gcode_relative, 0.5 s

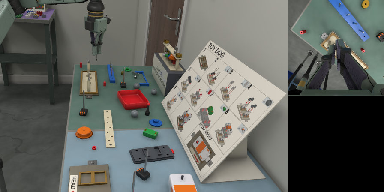R 519 362 119, 1 1 -100, 88 -48 0, 3. Base. Camera 814 -733 497, -5 89 -46, 99 10 10

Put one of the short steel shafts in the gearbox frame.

G91 G1 X-18.5 Y-25.7 Z-34.6 A0.1 B0.3 C6.3 S0.0
